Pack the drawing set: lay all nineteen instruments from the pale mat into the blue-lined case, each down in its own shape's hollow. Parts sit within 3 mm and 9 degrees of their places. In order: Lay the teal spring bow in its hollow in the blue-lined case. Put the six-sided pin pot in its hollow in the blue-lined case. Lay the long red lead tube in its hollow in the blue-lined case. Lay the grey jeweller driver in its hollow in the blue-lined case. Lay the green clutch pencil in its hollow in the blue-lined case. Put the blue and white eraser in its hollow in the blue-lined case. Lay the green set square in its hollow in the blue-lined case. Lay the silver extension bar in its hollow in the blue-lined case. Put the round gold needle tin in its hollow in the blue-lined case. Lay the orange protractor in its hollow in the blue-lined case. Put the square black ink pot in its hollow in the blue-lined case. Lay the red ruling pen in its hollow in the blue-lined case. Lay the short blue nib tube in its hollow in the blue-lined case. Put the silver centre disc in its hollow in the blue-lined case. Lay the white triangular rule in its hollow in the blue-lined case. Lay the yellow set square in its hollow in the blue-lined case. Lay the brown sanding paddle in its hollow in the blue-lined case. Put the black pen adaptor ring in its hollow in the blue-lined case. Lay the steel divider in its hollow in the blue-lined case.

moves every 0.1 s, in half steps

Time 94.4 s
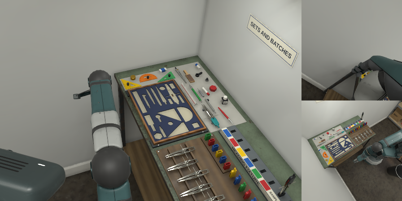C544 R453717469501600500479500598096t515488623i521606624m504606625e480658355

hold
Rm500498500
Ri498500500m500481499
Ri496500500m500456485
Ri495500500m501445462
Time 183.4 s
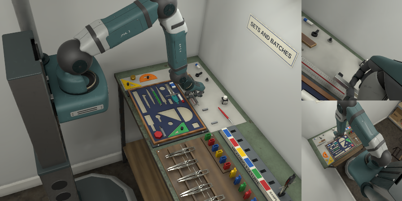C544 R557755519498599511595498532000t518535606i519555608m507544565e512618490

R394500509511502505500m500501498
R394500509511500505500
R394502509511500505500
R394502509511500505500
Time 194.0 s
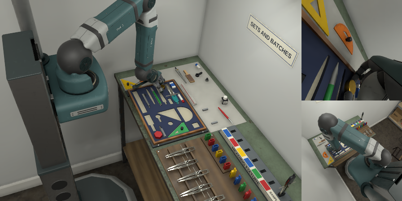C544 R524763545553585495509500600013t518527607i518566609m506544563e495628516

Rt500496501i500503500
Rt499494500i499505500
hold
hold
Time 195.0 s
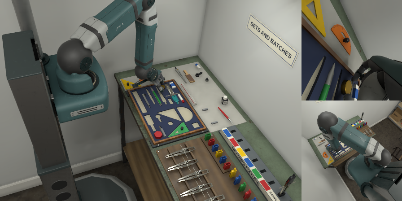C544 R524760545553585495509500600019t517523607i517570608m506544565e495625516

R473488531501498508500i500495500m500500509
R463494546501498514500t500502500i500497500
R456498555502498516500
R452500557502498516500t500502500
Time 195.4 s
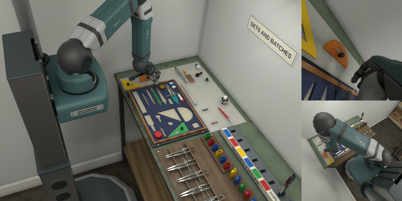C544 R516759554546589497507500600012t517528606i518565608m506543574e489622519

R454500555501498514500t500499499i500498499
R459500551501498512500t500501500i500499500
R464502542501500510500i500498500m500500499
R475510529501500508500t500503499i500496499m500500497
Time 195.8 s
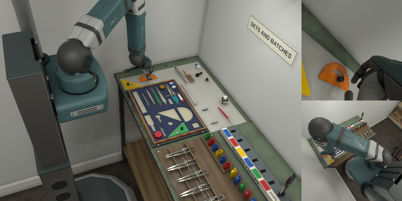C544 R507759564537593498506500600010t517529606i518564608m506543574e482622523

R484516516t500501500i500501500m500500501
R493512507500500502500m500500501
R496504502t500499501i500502501m500500502
hold
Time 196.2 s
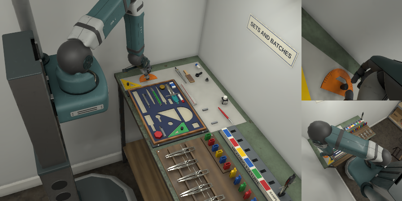C544 R505761566535594498506500600009t517530606i518565608m506543574e481624525

hold
R498504502
R498508502
R498512500
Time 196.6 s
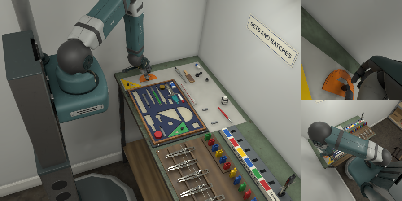C544 R505763567535594498506500600010t517530606i518565608m506543574e481625525

R500516500
R500516500
R500512500t500505500i500495500
hold
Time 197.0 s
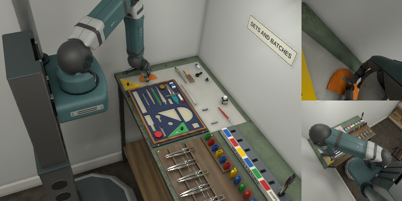C544 R505766567535594498506500600006t517532607i518562608m506543574e481628526

Ri500495500
Ri501494500
Rt500501500
Rt500498499i500499499
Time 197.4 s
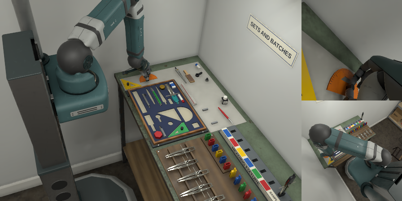C544 R505765567535594498506500600002t517533607i518558609m506543574e481628526

Rt500501498i500498497m500500498
Rt501503497i501497497m500500497
R500498498t501504498i501496498m500500497
R500484498m500500497
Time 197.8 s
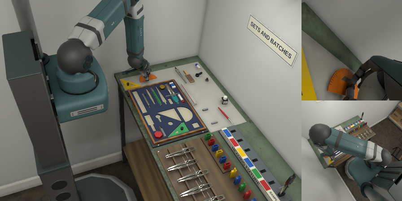C544 R505765566535594498506500600001t518534605i519558607m506543571e481628526

R502468496500502500500m500500497
R508458485502508504500t500503499m500500497
R517452472505516508500m500500497
R529454453505526512500
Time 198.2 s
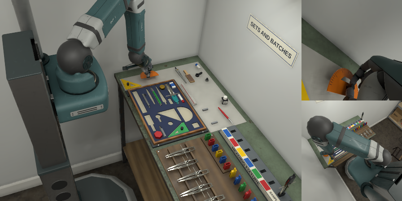C544 R507756562532595497515498599001t518534606i519558608m506543567e482620522

R540460437508536515500m500500497
R545472427510542517500
R546482423512544517500m500500497
R546490423512544515500
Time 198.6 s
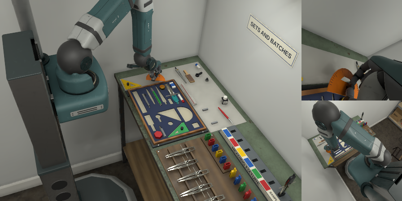C544 R516750547518598497545494589001t518534606i519558608m506543564e489612514

R546496423512544515500
R548500423514546515500m500501499
R546502423514546515500
R546502423513546513500
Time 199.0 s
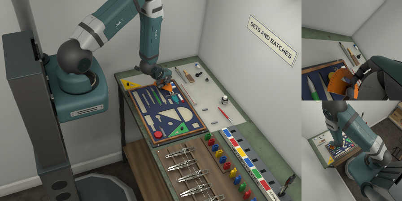C544 R525750531506600503573493568002t518534606i519558608m506544563e498612505

R544500423513546513500
R544500423515546510500
R544500425515544510500
R544500425515544510500
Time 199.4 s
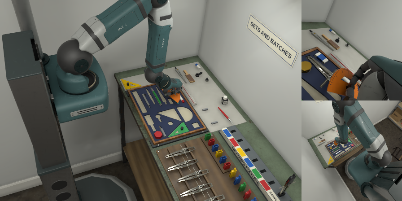C544 R534750516500599514592495538002t518534606i519558608m506544563e506612495

R544500425515544508500
R541500427515542508500
R537502434515538506500
R532504442513534505500
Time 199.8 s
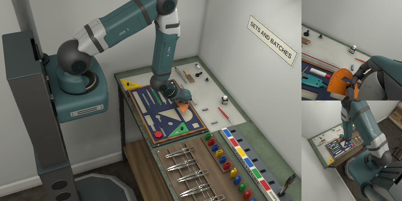C544 R543751502500597525600498508002t518534606i519558608m506544563e512613484

R527506451511528505500
R520514464506520503500
R513520474504514502500
R506514485
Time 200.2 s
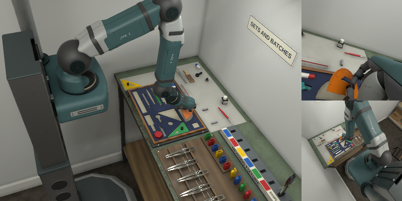C544 R546754496502595530600500494002t518534606i519558608m506544563e516616479

hold
hold
R500500500
hold
R500502500502502498500
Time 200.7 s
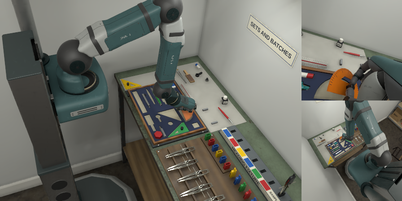C544 R547754496502595530600500494002t518534606i519558608m506544563e517617478

R500502498506506495500
R498502496508508495500
R498502496508508495500
R500502498508506495500
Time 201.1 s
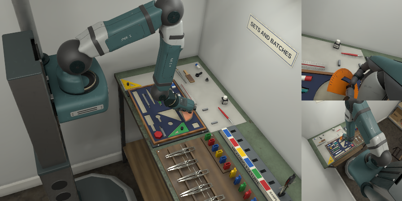C544 R546754495507593535599497489002t518534606i519558608m506544563e518619478

R500504498506504495500
R500510502504502498500
R501516506
R501518512504500500500
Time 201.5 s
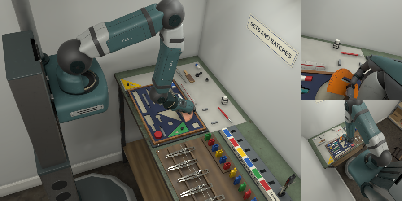C544 R547757496509592537599496487002t518534606i519558608m506544563e519622479

R502518516
R502520516504500500500
R503520514504500500500
R501520508
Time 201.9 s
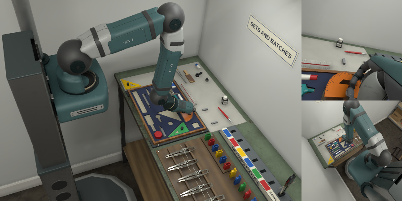C544 R547761499509591540599496487002t518534606i519558608m506544563e519627481

R500518504
hold
R500500500
hold
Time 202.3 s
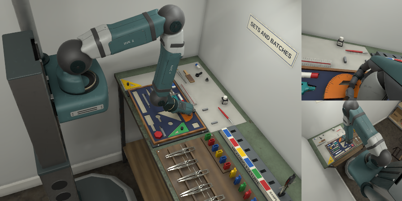C544 R547763500509591540599496487002t518534606i519558608m506544563e520629481

hold
hold
R500498500504504500500
R500496502508506499500
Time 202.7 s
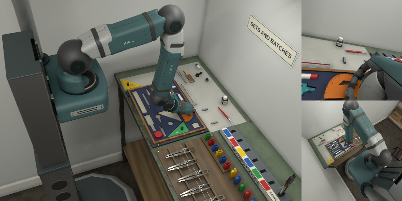C544 R547762500510590542599496485002t518534606i519558608m506544563e520629481

R500496502508506499500
R500498502506506499500
R500504500
R500512500t501502500i500497499
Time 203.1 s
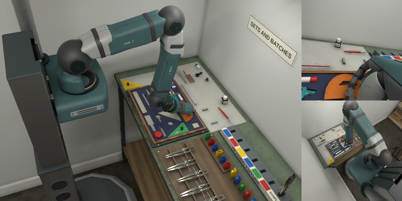C544 R547762500512589544598496482002t518534606i519558608m506544563e520630481

R500510500t500501500i500499500
Rt500499500i500501500
Rt500497500i500503500
Rt500496499i500504499
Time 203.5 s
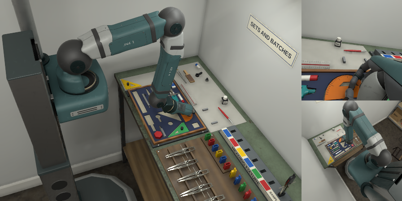C544 R547763500512589544598496482005t518532606i518560608m506544563e520631482

hold
Rt500499500i500503500m500499504
Rm500499507
Ri499501500m500499507
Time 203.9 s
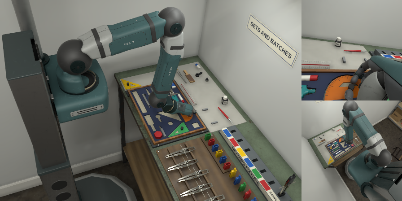C544 R547763500512589544598496482008t518530606i518563608m506543568e520631482

Rm500500506
Rm500500504
hold
Rm500500502
R500498500
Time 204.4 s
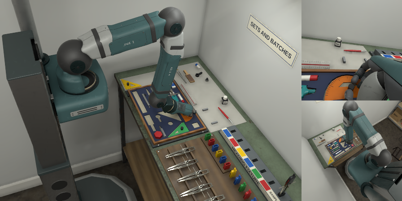C544 R547763500512589544598496482008t518530606i518564607m506543573e520631482

R500482500
R504466502t499496500i499503500
R519456510496496500500
R540456518492492501500
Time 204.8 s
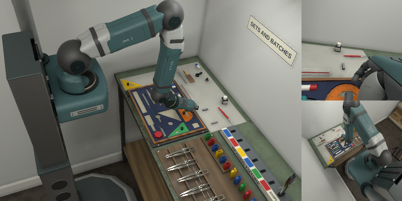C544 R550756501511590543599496484013t517527606i517566608m506543574e519625481

R565468529490488501500i500501500
R582480538486486501500
R593490542484484504500
R597494542484484504500
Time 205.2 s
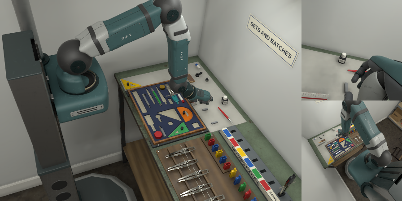C544 R568753510505594534600497495014t517526606i517567608m506543574e516620482

R597498542484482502500
R595498542484482502500
R591500539486484501500
R582500536488486501500
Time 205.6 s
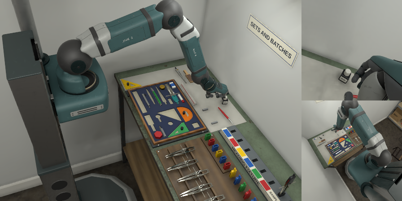C544 R588753519500597524600499508014t517526606i517567608m506543574e518626483

R572500531490488501500
R561502526492490501500
R542512518494492501500
R523522510
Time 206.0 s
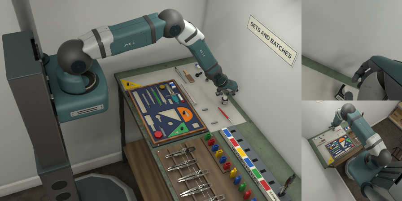C544 R599754524497598517599501515014t517526606i517567608m506543574e520635485

R510516503498498498500
hold
hold
R500500500
hold
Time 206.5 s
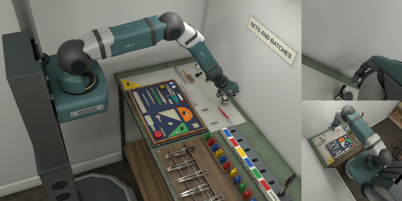C544 R600756524497599517599500516014t517526606i517567608m506543574e520638485

R500504500
R500508498502502500500
R500514498
R500518500500500500500
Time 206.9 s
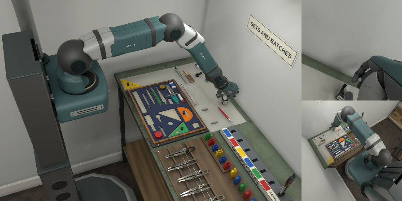C544 R600758524497598518599500515014t517526606i517567608m506543574e520639485

R500516500
R500512500t500505500i500495500
hold
Ri501495500
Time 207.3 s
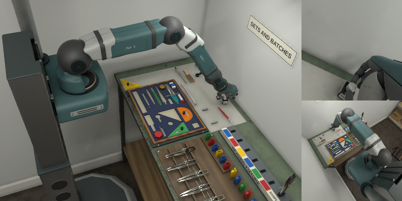C544 R600760524497598517599500515009t517530606i518563608m506543574e521642485

Ri501495500
Rt500502500i500495500
Rt500498500i500499499
Rt500501499i500499498m500500498
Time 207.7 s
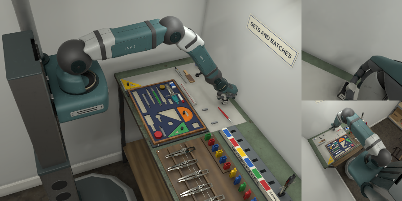C544 R600760524497598517599500515006t517530606i518560608m506543574e521642485

Rt501502499i501497498m500500497
Rt501503499m500500497
R500500500496494498500t501504499i501496499m500500497
R500500500490486499500i500495499m500500497
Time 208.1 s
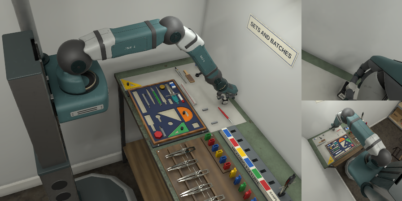C544 R600760524498599516599500517005t518532606i519560608m506543571e521642485

R500500500486480497500m500500497
R500500500483478496500i501495498m500500497
R500500500481474494500m500500497
R500502502479470494500
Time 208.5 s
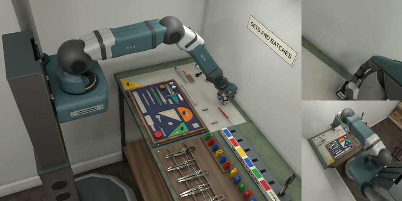C544 R600760523499600504594500533005t518532606i518560608m506543567e521642486

R500502502479468492500t499503498m500500497
R500502500479468490500
R500502500481468488500
R500500500483470488500m500501499
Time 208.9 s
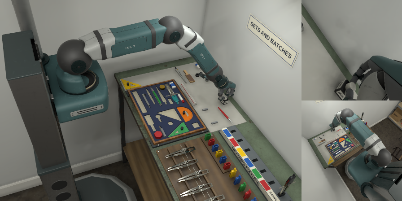C544 R601760523508599489584500555005t518532606i519560608m506543564e520642487

R498500500485474490500
R500502500487478489500
R500502500489482491500
R500500500491486493500
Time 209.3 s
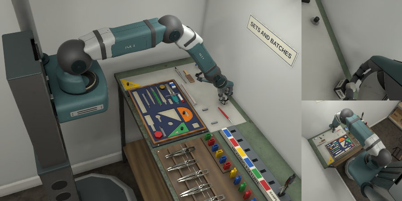C544 R601760523518596481573500568005t518532606i519560608m506544563e520642487

R498486498495492494500
R495472494498498498500
R484464484500504502500
R468466467502508504500
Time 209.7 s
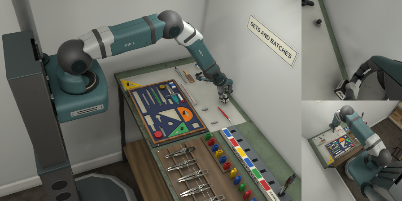C544 R599755521520596479571500570005t518532606i519560608m506544563e519636487

R453474451504512504500
R441486440506514503500
R432494431507518505500
R428500425507518507500
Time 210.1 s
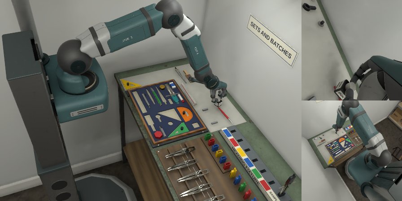C544 R587752509516597482578499562005t518532606i519560608m506544563e518623482

R428500423507520505500
R428500425507520505500
R432500429507520505500
R439502434505518506500
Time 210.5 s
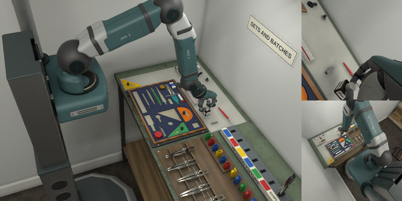C544 R571752493510598485587499550005t518532606i519560608m506544563e517616476

R448504441504516504500
R457506450504514504500
R468514465502510504500
R482520478500506502500
